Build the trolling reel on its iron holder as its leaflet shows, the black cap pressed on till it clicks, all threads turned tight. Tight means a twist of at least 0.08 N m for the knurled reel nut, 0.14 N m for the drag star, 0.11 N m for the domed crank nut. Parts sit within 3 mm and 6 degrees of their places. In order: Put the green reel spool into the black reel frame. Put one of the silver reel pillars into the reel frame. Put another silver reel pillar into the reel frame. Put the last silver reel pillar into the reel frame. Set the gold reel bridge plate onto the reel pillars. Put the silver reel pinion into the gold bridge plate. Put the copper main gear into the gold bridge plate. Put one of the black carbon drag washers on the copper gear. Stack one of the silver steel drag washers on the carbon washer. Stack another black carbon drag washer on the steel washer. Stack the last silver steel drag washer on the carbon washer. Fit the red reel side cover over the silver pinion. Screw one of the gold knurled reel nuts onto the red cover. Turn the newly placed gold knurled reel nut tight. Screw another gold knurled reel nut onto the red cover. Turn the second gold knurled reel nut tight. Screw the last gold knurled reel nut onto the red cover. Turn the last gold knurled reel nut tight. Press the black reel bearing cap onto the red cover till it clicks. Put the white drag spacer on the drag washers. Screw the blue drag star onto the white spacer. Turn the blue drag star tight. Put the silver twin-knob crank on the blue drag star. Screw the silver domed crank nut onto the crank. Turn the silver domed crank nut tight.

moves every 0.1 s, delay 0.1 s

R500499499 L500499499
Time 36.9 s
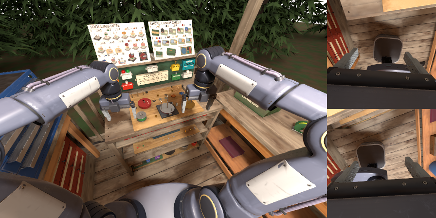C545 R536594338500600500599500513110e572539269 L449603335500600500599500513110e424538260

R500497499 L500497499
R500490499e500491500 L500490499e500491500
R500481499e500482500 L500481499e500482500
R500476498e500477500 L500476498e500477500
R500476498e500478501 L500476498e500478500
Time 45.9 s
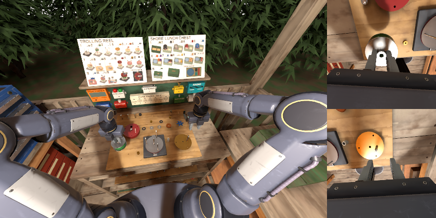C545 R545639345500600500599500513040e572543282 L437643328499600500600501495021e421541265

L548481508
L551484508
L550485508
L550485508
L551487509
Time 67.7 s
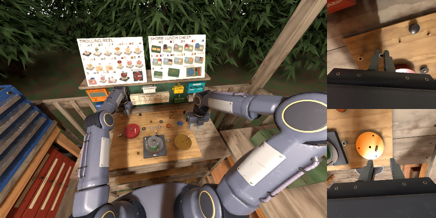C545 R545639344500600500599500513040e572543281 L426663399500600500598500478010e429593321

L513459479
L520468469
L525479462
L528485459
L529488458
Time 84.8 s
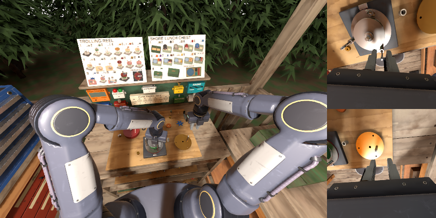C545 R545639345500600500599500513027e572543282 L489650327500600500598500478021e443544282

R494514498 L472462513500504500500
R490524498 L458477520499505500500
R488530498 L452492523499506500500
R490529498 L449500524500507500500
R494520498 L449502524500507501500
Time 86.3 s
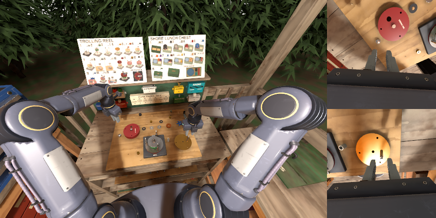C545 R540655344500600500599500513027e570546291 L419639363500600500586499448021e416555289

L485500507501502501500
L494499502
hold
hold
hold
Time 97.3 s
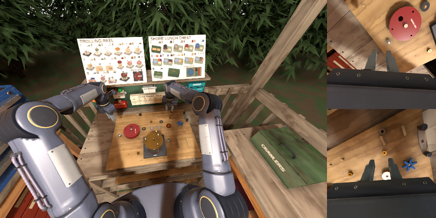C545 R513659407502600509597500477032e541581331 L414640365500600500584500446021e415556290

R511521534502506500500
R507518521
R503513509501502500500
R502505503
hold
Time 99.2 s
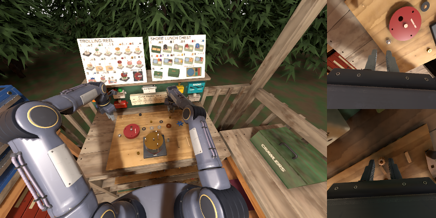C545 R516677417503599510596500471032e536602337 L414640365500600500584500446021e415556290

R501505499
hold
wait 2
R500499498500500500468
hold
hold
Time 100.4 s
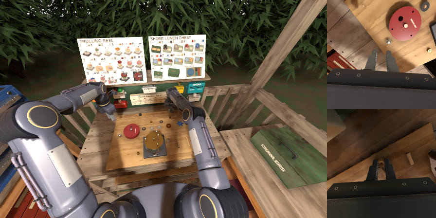C545 R516678417503599510596500471015e536602337 L414640365500600500584500446021e415556290

R497460489500494499500
R492457477500487500500e514456488
R487460465500480500500
R483467456500474500500
R480474450499470500500
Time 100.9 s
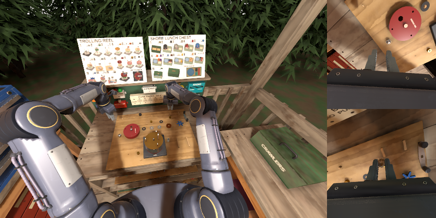C545 R511658405501599512600499498015e543578329 L414639365500600500584500446021e415556290

R479478448499468500500
R480479449499469500500
R480479449499469501500
R480478448499469501500
R480479448499469500500
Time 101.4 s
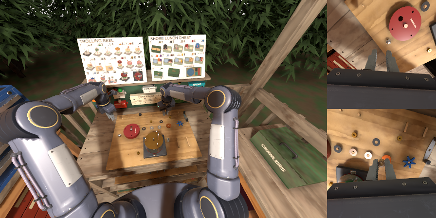C545 R500647378494599510585500553015e551560316 L414639365500600500584500446021e415556290

R480479449499469500500
R480479448500469500500e511485483
R480478448500469500500
R481479449499469500500
R480486450499469500500
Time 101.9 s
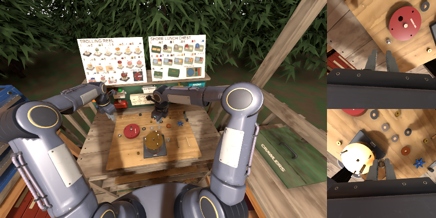C545 R489636352490599505543499590015e556552306 L414640365500600500584500446021e415556291

R482500452499471500500
R486518462499477500500
R493535480500488500500
R497539492
R500530498
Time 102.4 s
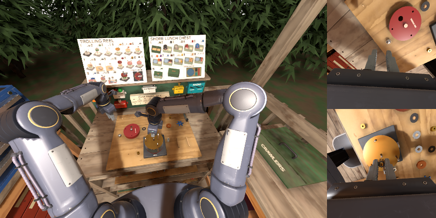C545 R483647336489599502512500599015e554553308 L414640365500600500584500446021e415556291

R501518499500500500500
hold
R501501499
hold
hold
hold
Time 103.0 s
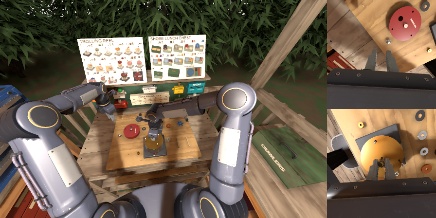C545 R483652336490599501512500599015e552554310 L414640365500600500584500446021e415556291

hold
R501499500
hold
R501499500
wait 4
R501501499
R501502499
R501503499
R500503499
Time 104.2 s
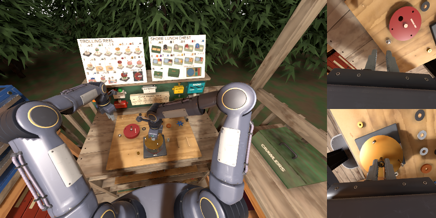C545 R484652337489599501512500599015e552554310 L414640365500600500584500446021e415556291

R500504499
R500504499
R501504499
R501504499
R501505499
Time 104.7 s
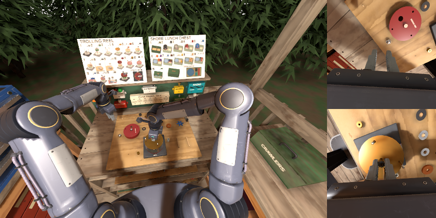C545 R484655337490599501512500599015e552555311 L414640365500600500584500446021e415556291

R500505499
R500504499
R501504499
R501504499
hold
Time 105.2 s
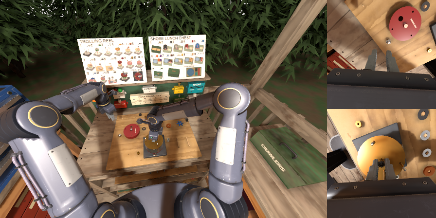C545 R484658337490599501512500599015e551556312 L414640365500600500584500446021e415556291

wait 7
R501499499500500500511
hold
hold
hold
R500500499
hold
hold
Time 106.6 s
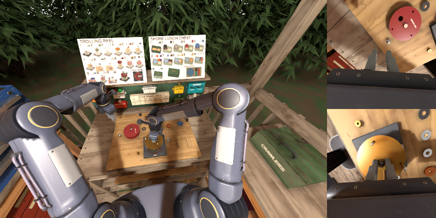C545 R483658337490599501512500599026e551556312 L414640365500600500584500446021e415556291

hold
R501494499
R501480499
R500466499
R500456499
R503454503500501500500
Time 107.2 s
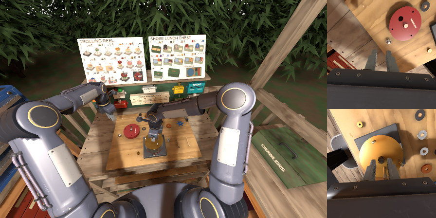C545 R483648337489599502512500599026e554552307 L414640365500600500584500446021e415556291

R508458511500503499500
R514473520499506499500
R519498529499509498500
R522518534499511497500
R522527535499511497500
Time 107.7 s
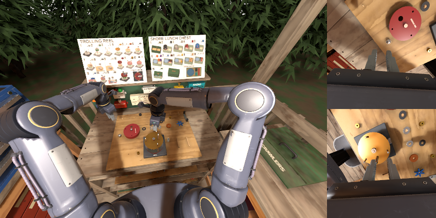C545 R490636347492600501522500597026e556552307 L414640365500600500584500446021e415556291

R522528534500510498500
R523529534500510498500
R522528533500510497500
R522529534500511497500
R521528532500511498500
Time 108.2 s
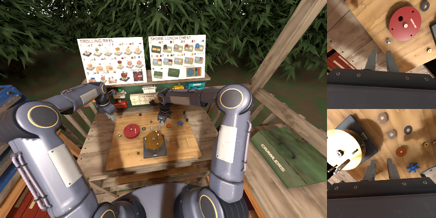C545 R501652365497600501540500591026e555561317 L414640365500600500584500446021e415556290

R520528529499509498500
R517527524499507498500
R510521515500505499500
R505514507e501512508
hold
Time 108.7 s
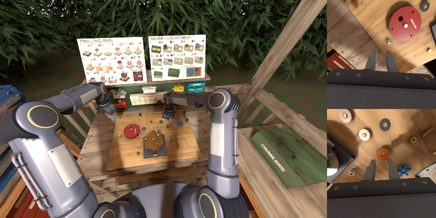C545 R509665377500600499553501585026e554570324 L414640365500600500584500446021e415556290

R500501499
hold
hold
hold
R500502499500500500528
R500504499
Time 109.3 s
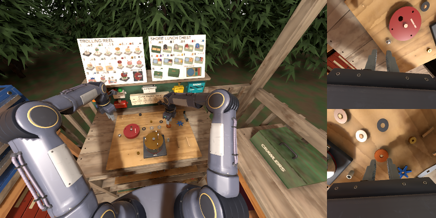C545 R509666378500600500553500585026e554571324 L414640365500600500584500446021e415556290

R500506499
R501507499
R501507499
R501507499
R500508499
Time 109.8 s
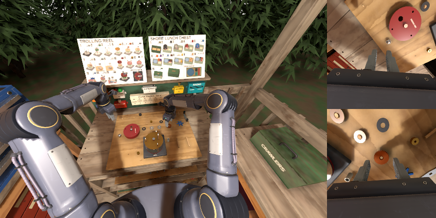C545 R509670378500600500553500585054e554572325 L414640365500600500584500446021e415556290

R500510499
R500511499
R501511499
R501510499
R500508499
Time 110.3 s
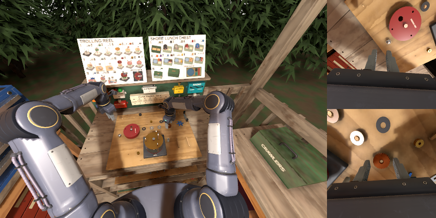C545 R509676378500600500553500585054e553575327 L414640365500600500584500446021e415556290

hold
hold
hold
R501499499501500500460
R501499499501500500460
R501499499500500500460
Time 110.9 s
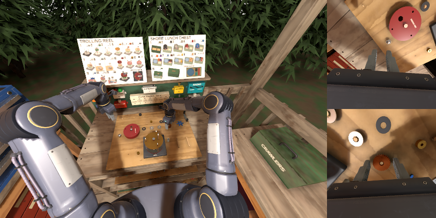C545 R509677378500600500553500585054e553576327 L414640365500600500584500446021e415556290

hold
R500500499
R500500499500500500461
hold
hold
R499491498
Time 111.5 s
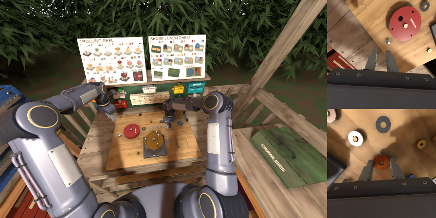C545 R509677378500600500553500585039e553576328 L414640365500600500584500446021e415556290

R498476495
R496462489501501500500
R491455479
R487455470
R484458464
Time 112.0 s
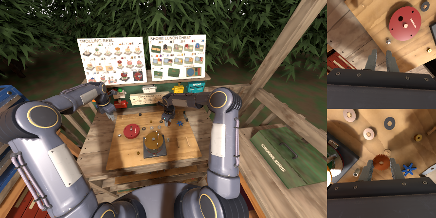C545 R506659370500600501553499585039e554564319 L414640365500600500584500446021e415556290

R483463461
R482463459
R482463460
R483463460e502482478
R483470460
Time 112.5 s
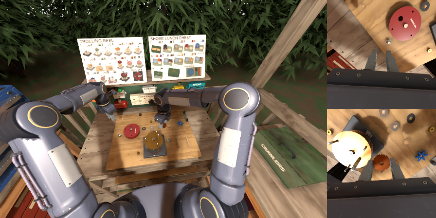C545 R496640350500600501553499585039e554551305 L414640365500600500584500446021e415556290

R484483462
R487497470
R493509483
R498512494
R500507499
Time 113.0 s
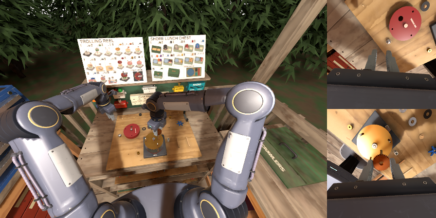C545 R491639338500600501553499585039e553548302 L414640365500600500584500446021e415556291

hold
hold
hold
R501500499
R501501498
R501502498
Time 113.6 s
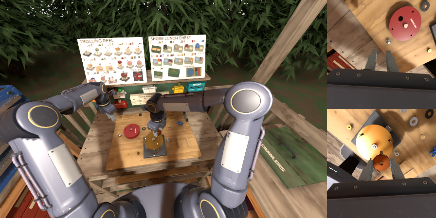C545 R491640338500600501553500585039e553548302 L414640365500600500584500446021e415556291

R501503499
R501503499
R501503499
R501504499
R501505499
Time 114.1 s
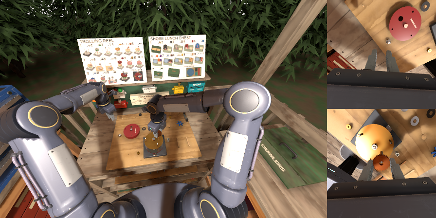C545 R491642337500600500553500585039e553549302 L414640365500600500584500446021e415556291

R500505499
R500505499
R501505499
R501505499
R501505499
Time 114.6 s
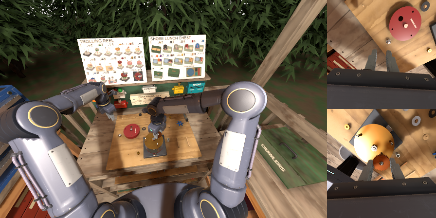C545 R491645337500600501553500585039e552549304 L414640365500600500584500446021e415556291

R500505499
R500504499
R500504499
R501505499
R501505499
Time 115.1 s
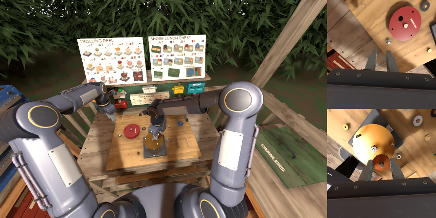C545 R491648337500600500553500585039e551550305 L414640365500600500584500446021e415556291

R501505499
R501505499
R501505499
R501505499
R500505499
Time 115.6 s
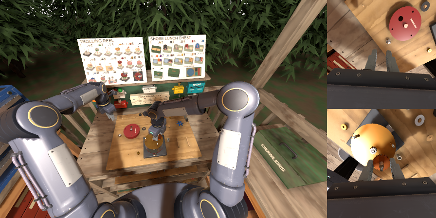C545 R491651337500600500553500585039e550551306 L414640365500600500584500446021e415556291

R500505499
R500505499
R501504499
R501504499
R501505499
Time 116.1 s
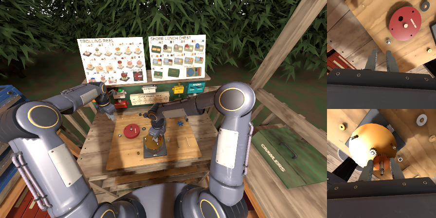C545 R491654337500600500553500585039e549552307 L414640365500600500584500446021e415556291

R500505499
R500505499
R501505499
R501505499
R501505500
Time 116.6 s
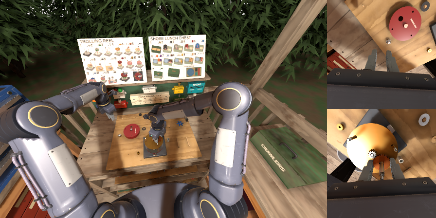C545 R491657337500600501553500585039e549553309 L414640365500600500584500446021e415556291

R500505499
hold
R501499499
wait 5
R500499499500500500510
R500499499500500500508
hold
hold
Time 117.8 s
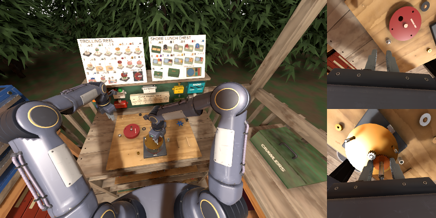C545 R491658338500600500553500585039e548553309 L414640365500600500584500446021e415556291

hold
R501500499
R501499499
R501489499
R501474499499500500500
R500459499
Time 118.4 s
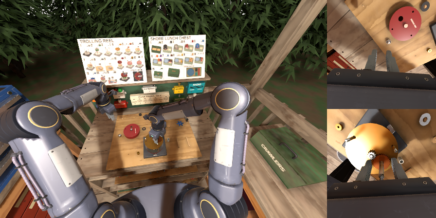C545 R491655337500600500553500585047e550552307 L414640365500600500584500446021e415556290

R500451500
R501455508
R502466521
R503488534
R503512541
